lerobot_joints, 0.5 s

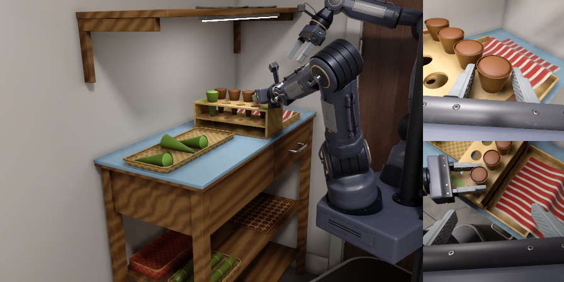R joints -62 15 -26 73 6 73 -27, 413 42 251, 29 51 -81, 87 -49 0, 110. L joints -42 -18 -31 135 0 -6 -29, 441 167 121, 89 -37 -27, -38 -92 2, 53. Torso joints 265. Base. Camera -595 1133 412, 78 -55 -30, -59 -81 -2
{"right_j1.pos": -61.9, "right_j2.pos": 14.5, "right_j3.pos": -25.9, "right_j4.pos": 73.3, "right_j5.pos": 5.8, "right_j6.pos": 72.9, "right_j7.pos": -26.5, "right_grip.pos": 100, "left_j1.pos": -42.1, "left_j2.pos": -18.5, "left_j3.pos": -31.0, "left_j4.pos": 134.8, "left_j5.pos": -0.1, "left_j6.pos": -6.2, "left_j7.pos": -28.6, "left_grip.pos": 48, "t1.pos": 264.8, "forward.pos": 0.0, "left.pos": 0.0, "turn_left.pos": 0.0}

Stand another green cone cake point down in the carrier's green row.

{"right_j1.pos": -61.9, "right_j2.pos": 14.5, "right_j3.pos": -25.9, "right_j4.pos": 73.3, "right_j5.pos": 5.8, "right_j6.pos": 72.9, "right_j7.pos": -26.5, "right_grip.pos": 100, "left_j1.pos": -21.8, "left_j2.pos": -27.1, "left_j3.pos": -11.8, "left_j4.pos": 132.5, "left_j5.pos": 2.9, "left_j6.pos": 7.5, "left_j7.pos": -27.9, "left_grip.pos": 48, "t1.pos": 264.9, "forward.pos": 0.0, "left.pos": -0.1, "turn_left.pos": 0.0}
